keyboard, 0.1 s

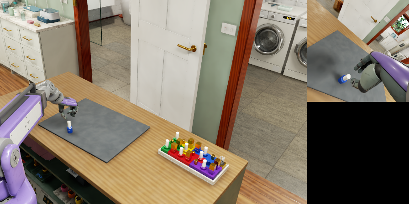R -386 862 1257, 0 100 0, 67 0 74, 24, tips 15 28 122, 23 67 123, 6 67 123, -9 31 78, -18 32 70. Base. Camera 982, 3 52 86, 100 -5 0

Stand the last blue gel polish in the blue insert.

> a1
